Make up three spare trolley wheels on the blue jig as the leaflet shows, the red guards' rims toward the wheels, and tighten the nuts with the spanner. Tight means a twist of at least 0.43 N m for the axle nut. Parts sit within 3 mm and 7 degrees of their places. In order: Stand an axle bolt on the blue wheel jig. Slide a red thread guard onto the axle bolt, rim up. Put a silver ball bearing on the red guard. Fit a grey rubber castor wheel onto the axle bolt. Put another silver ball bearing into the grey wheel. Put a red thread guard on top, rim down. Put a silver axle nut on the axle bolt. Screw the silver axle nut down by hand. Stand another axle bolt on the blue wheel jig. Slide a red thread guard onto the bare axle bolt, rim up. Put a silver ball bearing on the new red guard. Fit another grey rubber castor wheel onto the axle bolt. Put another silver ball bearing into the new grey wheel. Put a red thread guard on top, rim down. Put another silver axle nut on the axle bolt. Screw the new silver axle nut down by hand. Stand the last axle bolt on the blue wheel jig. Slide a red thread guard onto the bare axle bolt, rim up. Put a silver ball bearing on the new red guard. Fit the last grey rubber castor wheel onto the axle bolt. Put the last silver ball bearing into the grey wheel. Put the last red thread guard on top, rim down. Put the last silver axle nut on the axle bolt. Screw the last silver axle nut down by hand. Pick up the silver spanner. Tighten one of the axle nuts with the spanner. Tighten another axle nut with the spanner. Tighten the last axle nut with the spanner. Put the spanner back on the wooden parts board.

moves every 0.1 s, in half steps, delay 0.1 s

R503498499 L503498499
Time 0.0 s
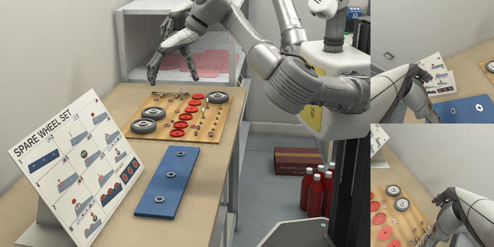C524 R493602693500600500401500486104t509490633i525612635m507613635r489613631e596557741 L490599552500600500599500514104t509510633i525388635m506387635r489387631e560584486

R503494499 L503494499
R503482499e498482496 L503482499e497486501
R503466499e497464498 L503466499e497470501
R503450499e498450496 L503452499e497456501
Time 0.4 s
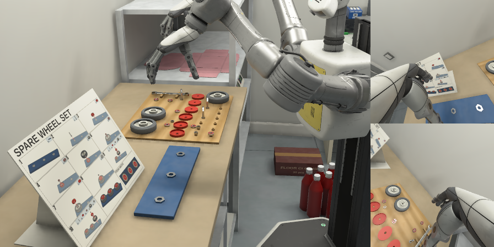C524 R492599693500600500401500486104t509490633i525612635m507613635r489613631e596554741 L490596553500600500599500514104t509510633i525388635m506387635r489387631e560581486

R506442499e497448493 L504444498e498452503
R503446499e497452493 L504446498e499454502
R503454499e496454495 L503454499e499458502
R503458499e497456498 L501458498e497460501
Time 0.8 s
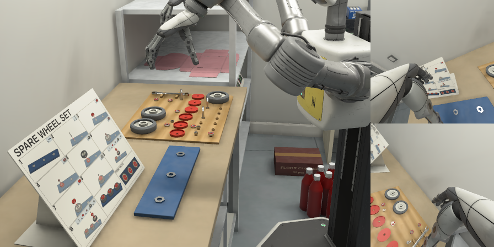C524 R493589693500600500401500486104t509490633i525612635m507613635r489613631e596544740 L490585552500600500599500514104t509510633i525388635m506387635r489387631e560571486

R504456498e497454498 L501456498e497460501
R504454498e497454498 L503454499e497458501
R503456499e497454498 L504456500e497458501
R503462499e497456498 L503464499e498462499
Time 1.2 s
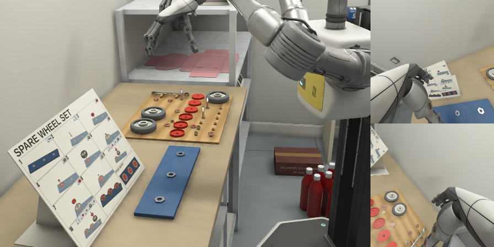C524 R493580693500600500401500486104t509490633i525612635m507613635r489613631e596535740 L490576553500600500599500514104t509510633i525388635m506387635r489387631e560562486

R503476499e496466500 L503478499e499474497
Re497482498
R503498499
L501498498
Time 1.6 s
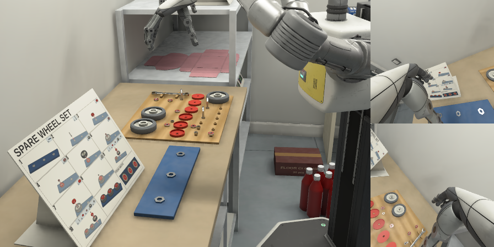C524 R492577693500600500401500486104t509490633i525612635m507613635r489613631e595531741 L490574553500600500599500514104t509510633i525388635m506387635r489387631e560559486

hold
hold
B501502499
B502508496
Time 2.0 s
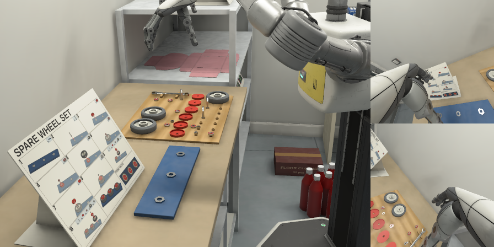C524 R493577693500600500401500486104t509490633i525612635m507613635r489613631e596532741 L490574553500600500599500514104t509510633i525388635m506387635r489387631e560559486

B504518491
B507528487
L505500489 B510537482
B513545478
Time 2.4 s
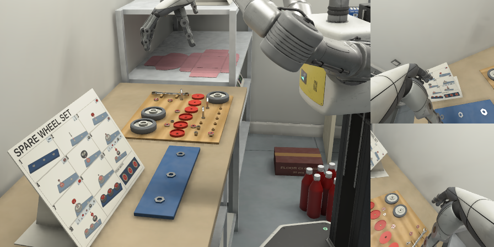C524 R494577688500600500401500490104t509490633i525612635m507613635r489613631e599531731 L487574547500600500599500510104t509510633i525388635m506387635r489387631e554559478

B515553474
B517559472
B518563469
B519567467
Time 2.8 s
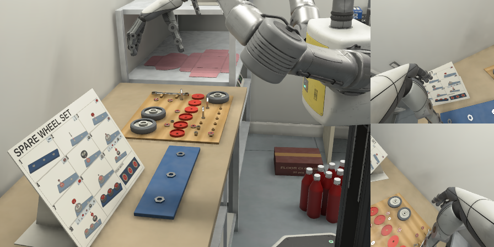C524 R497577674500600500400500498104t509490633i525612635m507613635r489613631e604531710 L478574535500600500600500502104t509510633i525388635m506387635r489387631e540559461

B520570466
B520570466
B520569466
B520568467
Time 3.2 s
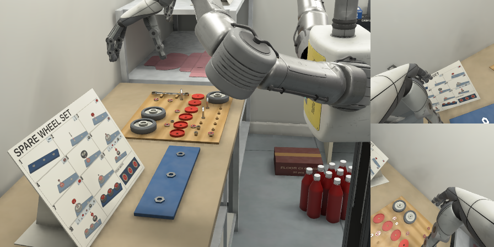C524 R498577658500600500400500507104t509490633i525612635m507613635r489613631e609531683 L466574521500600500600500493104t509510633i525388635m506387635r489387631e521559442

B519565469
B517560471
B515553474
B513546478
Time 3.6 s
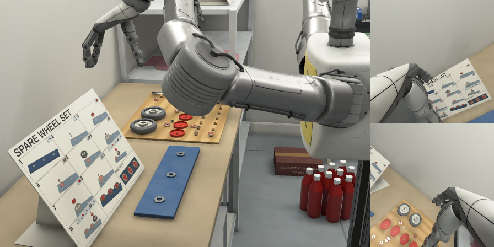C524 R498577643500600500401500516104t509490633i525612635m507613635r489613631e611532660 L455574509500600500599500484104t509510633i525388635m506387635r489387631e502559426

B510538482
B508530485
B505520490
B503510495
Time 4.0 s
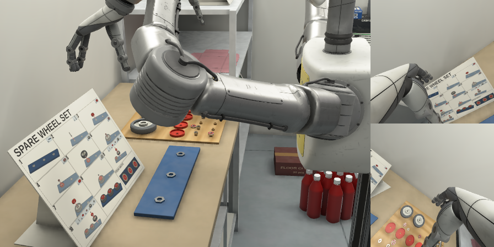C524 R498577636500600500402500520104t509490633i525612635m507613635r489613631e611532647 L449574504500600500598500480104t509510633i525388635m506387635r489387631e493558419

hold
hold
hold
hold
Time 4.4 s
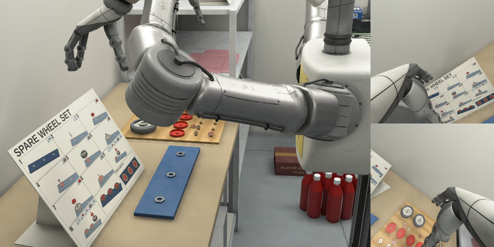C524 R498577637500600500402500520104t509490633i525612635m507613635r489613631e611532647 L449574505500600500598500480104t509510633i525388635m506387635r489387631e492559418

hold
hold
Ri498500500m499490500r500496501
Ri495500500m498463491r499475498
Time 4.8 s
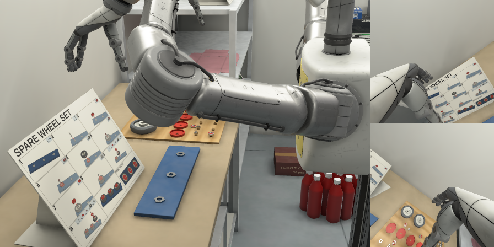C524 R498577636500600500402500520104t509490633i524612635m506610635r489612632e611532647 L449574504500600500598500480104t509510633i525388635m506387635r489387631e492559418

Ri493500500m499442467r499439478
Ri494500499m501452451r501439450
Rr502466446
Rm501494484r502492466
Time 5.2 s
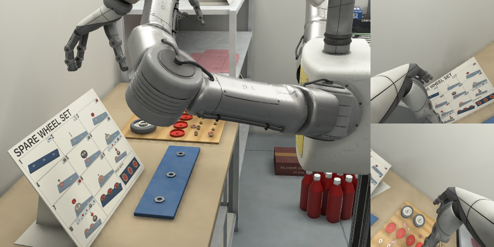C524 R498577636500600500402500520072t509490633i517608635m506548588r489543584e611532647 L449574504500600500598500480104t509510633i525388635m506387635r489387631e492559418

Rm501499497r500500489
Rm500500495r500500497
Rm500500495
R500494500502498501500
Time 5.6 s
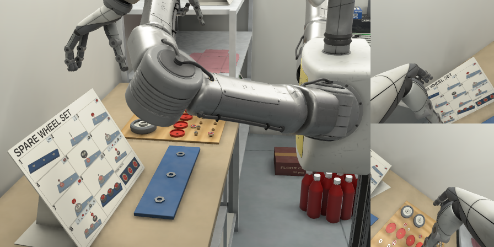C524 R498577636500600500402500520071t509490633i517608636m506548581r489543572e611532647 L449574504500600500598500480104t509510633i525388635m506387635r489387631e492559418

R496488502506494506500
R490478505512490512500
R481468507520484517500
R476456509527478521500e502498497
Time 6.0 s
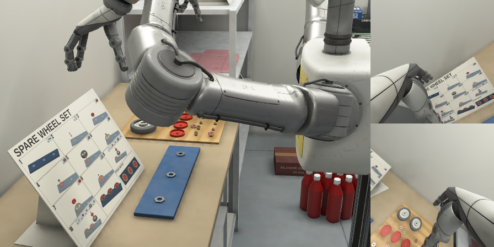C524 R495573638493599507401492513071t509490633i517608636m506547581r489543572e611532647 L449574505500600500598500480104t509510633i525388635m506387635r489387631e492559418

R471444508533472527500e506500499
R469430509541468532500e508504503
R468416506548462537500e509506505
R469406500557458540500e509508505
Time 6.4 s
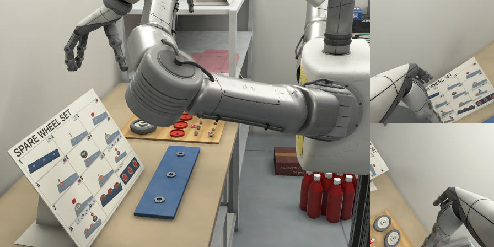C524 R487559641469590530405472486071t509490633i517608636m506547581r489543572e613533648 L449574504500600500598500480104t509510633i525388635m506387635r489387631e492559419

R471400494565456543500e508512510
R476406490571456541500e505518515
R479424489574456541500e502528523
R480446487575454539500e499542532
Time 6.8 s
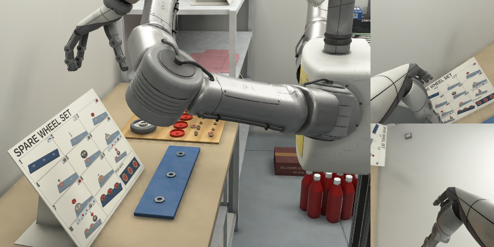C524 R480539641435556551425466443071t509490633i516607636m506547581r489543572e615536650 L449574504500600500598500480104t509510633i525388635m506387635r489387631e492559418

R484468481575450539500e493558545
R487486471572446540500e488574554
R497502456573444542500e480588558
R505516442577444547500
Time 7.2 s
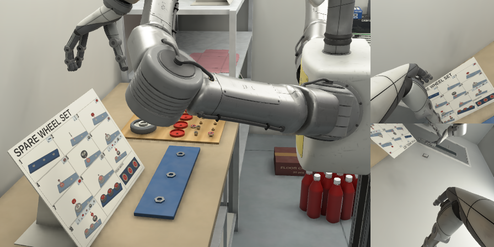C524 R476534634409509540459490409071t509490633i516607636m506547581r489543572e614549659 L449574505500600500598500480104t509510633i525388635m506387635r489387631e492559418

R517520431585444553500
R530524425593446560500
R542536418596450566500
R548556415598452570500e457614535
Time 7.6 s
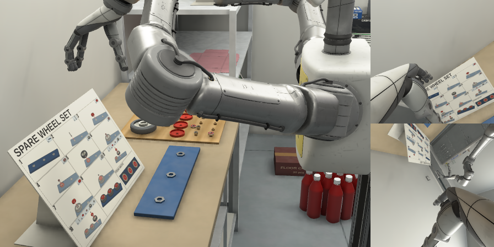C524 R480536618409459494487541410071t509490633i516607636m506547581r489543572e608570669 L449574505500600500598500480104t509510633i525388635m506387635r489387631e492559418

R553578410597452572500e453614527
R551604409597452572500e448612520
R550614416599456575500e449600511
R542604427607462585500e450572504
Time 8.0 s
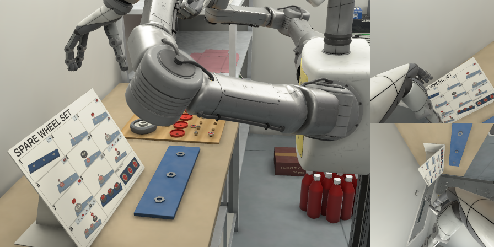C524 R491555598446446435476583450071t509490633i516607636m506547581r489543572e599592673 L449574505500600500598500480104t509510633i525388635m506387635r489387631e492559418

R535594444614468589500e458540500 Le496504502
R527602456616468579500e463510498
R526626469613466556500e469490500
R524642491611468533500e474482500
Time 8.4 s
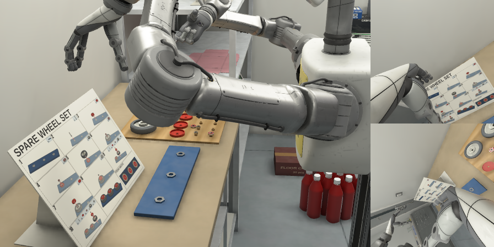C524 R498580587485496401435576507071t509490633i516607636m506547581r489543572e593597673 L449574504500600500598500480104t509510633i525388635m506387635r489387631e492559419

R517638518607474521500e477476500
R509626543603478516500e477478500
R502606565598482513500e476480497
R498586579591486509500e479478496
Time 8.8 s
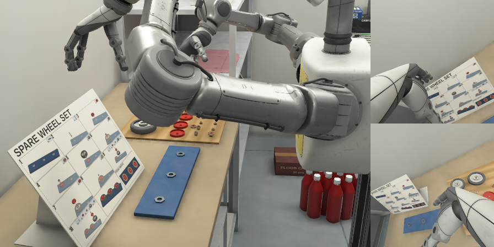C524 R501609596497562421422548541071t509490633i516607636m506547581r489543572e590593673 L449574505500600500598500480104t509510633i525388635m506387635r489387631e492559418

R496566587582490504500e480480497
R493544587574494501500e479486499
R495528584567498502500e480488497
R495518577558500501500e483486497
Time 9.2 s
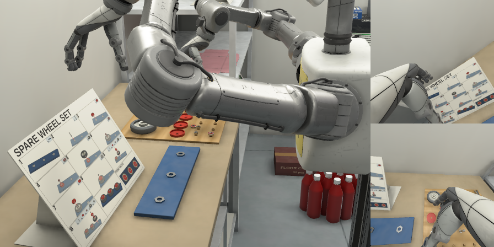C524 R499621616499593463419521555071t509490633i516607636m506547581r489543572e588589673 L449574505500600500598500480104t509510633i525388635m506387635r489387631e492559418

R496508568549500500500e483494497
R498500557542502500500
R500496545533502499500
R502494532524502499500
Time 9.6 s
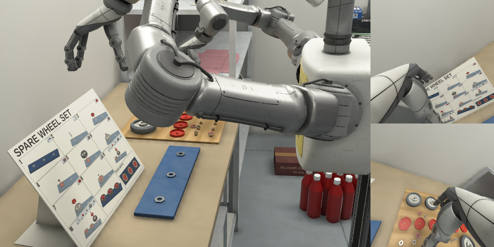C524 R499623630500600492420504559071t509490633i516607636m506547581r489543572e587587672 L449574505500600500598500480104t509510633i525388635m506387635r489387631e492559419

R502494520517502499500
R502496508
hold
R501498498
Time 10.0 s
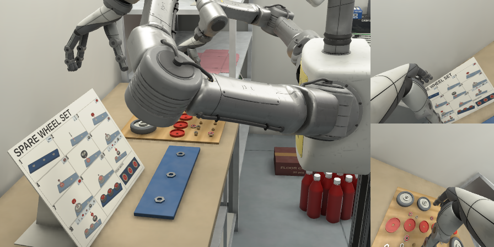C524 R499622633500600500420500560071t509490633i516607636m506547581r489543572e586586672 L449574505500600500598500480104t509510633i525388635m506387635r489387631e492559419

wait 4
R503496495
hold
hold
hold
R507484504t501505501i499500500 L505508484500504500500
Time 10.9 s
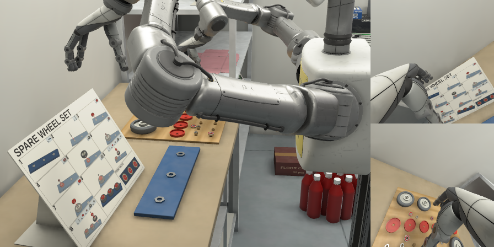C524 R499622633500600500420500560071t509490633i516607636m506547581r489543572e586586672 L449574505500600500598500480104t509510633i525388635m506387635r489387631e492559419

R515472514t502509501i500497500 L508518468500510500500
R534470540502498501500t502510500i500493499 L513534437500518500500
R551480562t501510500i500491500 L515548415500524500500
R557508568500496500500t502510499i500491499 L520556402502528501500
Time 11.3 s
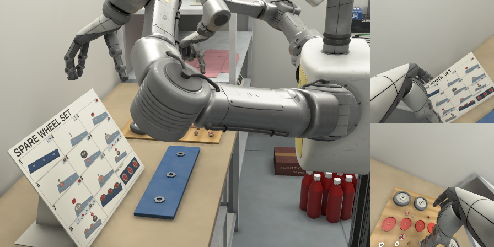C524 R504618641500600500420500559055t511502634i516600636m506547581r489543572e600575671 L450581494500600499595500469104t509510633i525388635m506387635r489387631e498564406

R551542562500496500500t502510495i500490495 L520558399502530501500e584532399
R535576545t502510492i500490492 L517562400501530498500
R522596533t502509490i500491490 L514562401501530498500
R513612520t502509493i500491493 L513562402501530498500
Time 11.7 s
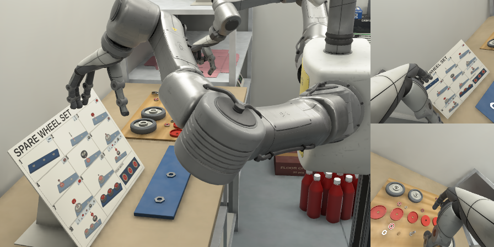C524 R512631650500600500418500558034t514516626i516585627m506547581r489543572e612558664 L454593474500600500586500449104t509510633i525388635m506387635r489387631e517570386

R510610514t502510496i501491496 L517560405500530500500
R509600505i501492499 L520560402500530500500
R506582501i501497500 L519558401500530500500
R503556499t500503500i500497500 L517558400500528500500
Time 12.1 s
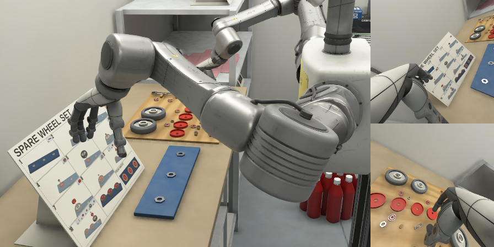C524 R513652652500600500418500558020t516525622i517576623m506547580r489543572e609568668 L457606454500600500573501431104t509510633i525388635m506387635r489387631e538567375

R501532498t498494502i500497499r500500499 L516560402498528499500
R501514498t500506498i502487496m500500497r500500497 L516552413498526499500
R503506499t500503500i500500501m500500499r501500500 L515544427500524500500
R503502499t501508498i501496499r501500500 L511530448500516500500
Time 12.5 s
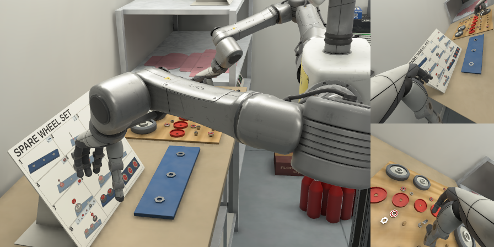C524 R513656652500600500418500558013t516528621i518568622m507547578r489543570e609573670 L459617436500600501559501419104t509510633i525388635m506387635r489387631e550562373

Rt500500501i499506502m500500502r500500501 L507518469498508499500
L504508486498504499500
Ri499504501 L501502494
hold
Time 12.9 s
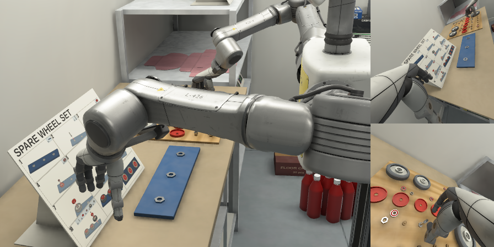C524 R513657652500600500418500558016t516528622i518574624m507547580r489543571e608573670 L460620432500600501555501417104t509510633i525388635m506387635r489387631e551562373

hold
L503498499
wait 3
R502500501
L504498498
R503500502
hold
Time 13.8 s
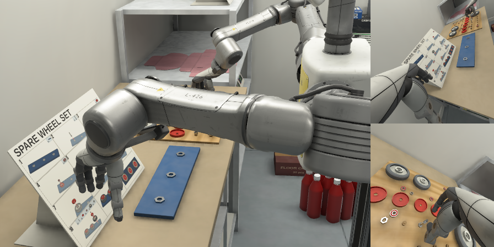C524 R513657652500600500418500558016t516528622i518574624m507547580r489543571e609573670 L460620432500600500555500417104t509510633i525388635m506387635r489387631e551561373

R502498501 L502498501
hold
hold
R502508501499498502500 L503498499
R503520502
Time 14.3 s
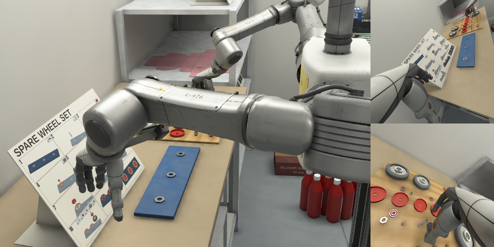C524 R513657653500600500418500558016t516528622i518574624m507547580r489543571e609573670 L460620432500600500555500417104t509510633i525388635m506387635r489387631e551561373

R503534502
R502540501
R502534501
R503522499
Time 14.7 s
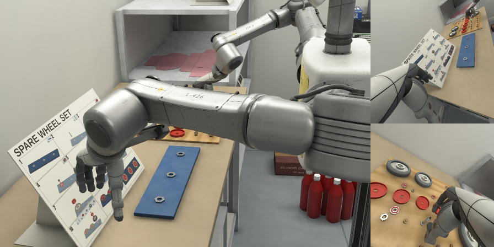C524 R513664653500600500418500557016t516528622i518574624m507547580r489543571e608578671 L460619432500600500555500417104t509510633i525388635m506387635r489387631e551561373

R503510499
hold
hold
hold
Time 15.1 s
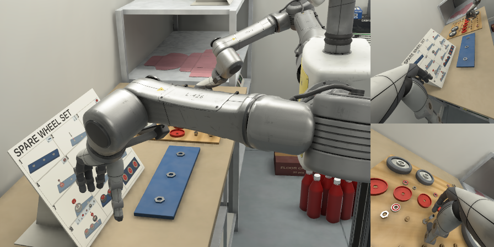C524 R513666653499600500418500557016t516528622i518574624m507547580r489543571e608580671 L460619432500600500555500417104t509510633i525388635m506387635r489387631e551561373

Rt500504500i500497500
Rt501505500i501495500
Rt501505500 L503498499
Rt501505500i501495500
Rt501505500i500495500
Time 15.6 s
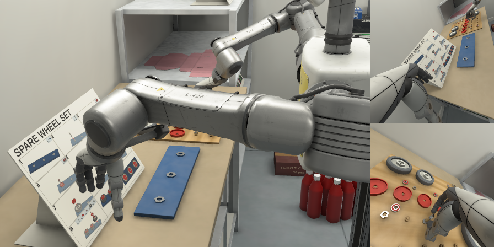C524 R513666653499600500418500557008t517534623i519569624m507547580r489543571e608580671 L460619432500600500555500417104t509510633i525388635m506387635r489387631e551561373

Rt501505500i500495500
Rt501505500i500495500
Rt501505500i501495500
Rt501505500i501495500
